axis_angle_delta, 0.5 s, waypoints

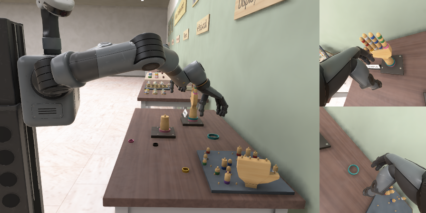R 712 -34 889, 0 1 -100, 100 7 0, 74, tips 17 1 124, 28 91 125, 6 92 125, -17 92 121. L 659 296 942, 0 -1 -100, -93 -38 0, 67, tips 17 -4 123, 27 -88 124, 6 -88 125, -16 -88 121. Base. Camera 223 -974 1156, 24 94 -23, 97 -25 3

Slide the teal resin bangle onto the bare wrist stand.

right position: 5.6 6.2 -10.0; rotation: 0.05 -0.20 0.98 5.4; gripper: 7.1; thumb: 0.0 0.1 0.0; index: 0.0 -0.1 0.0; middle: 0.0 0.0 0.0; ring: 0.0 -0.1 0.0
left position: 0.0 0.0 0.0; gripper: 6.8; index: 0.0 0.0 0.0; middle: 0.0 0.1 0.0; ring: 0.0 0.0 0.0
base: 0.0 0.0 0.0
